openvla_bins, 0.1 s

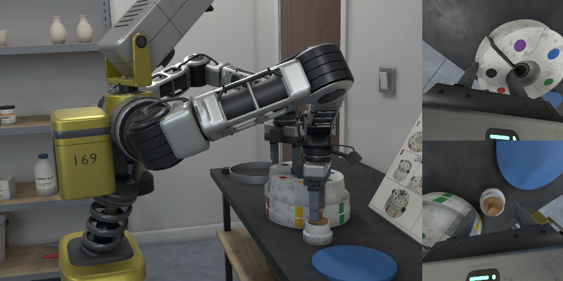R 249 162 1118, 4 98 20, -36 20 -91, 80. L 207 73 1332, 5 98 20, 68 11 -72, 61. Base. Camera 464, -4 -98 -20

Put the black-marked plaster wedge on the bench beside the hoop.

127 113 131 128 129 128 186 122 125 136 128 127 128 112 128 128 128
